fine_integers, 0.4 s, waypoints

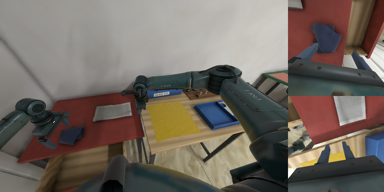R 512 -77 930, 18 5 -98, 98 -4 18, 40. L 456 348 896, -1 1 -100, -98 18 1, 110. Base. Camera 112 -19 1381, 74 -17 -65, -22 -98 0
51191,-7691,93049,21870,21103,2566,3983,45623,34802,89625,20119,-24071,-209,10961,0,0,0

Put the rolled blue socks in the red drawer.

51247,-7692,92994,21859,21092,2605,3983,48937,34278,89390,20216,-24113,-160,10961,-5,9,-2
